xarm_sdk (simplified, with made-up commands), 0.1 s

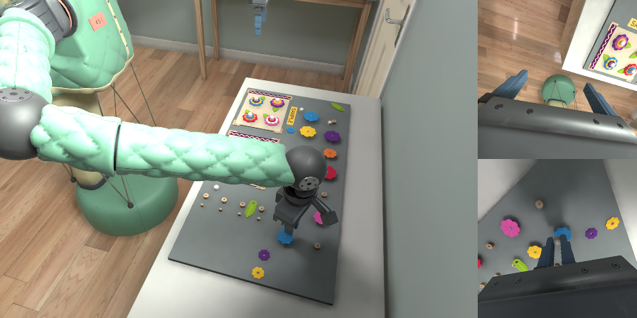R 874 -563 62, 1 -1 -100, -44 -90 0, 13. L 668 176 208, 0 0 -100, 0 -100 0, 110. Camera 838 -1006 739, -14 68 -72, 98 21 0
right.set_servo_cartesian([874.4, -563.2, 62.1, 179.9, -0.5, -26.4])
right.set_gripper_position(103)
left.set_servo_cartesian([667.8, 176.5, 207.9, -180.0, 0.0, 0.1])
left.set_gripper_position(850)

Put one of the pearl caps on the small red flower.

right.set_servo_cartesian([843.5, -520.0, 63.0, 180.1, -0.1, -26.4])
right.set_gripper_position(0)
left.set_servo_cartesian([668.2, 176.3, 208.2, -180.0, 0.0, 0.0])
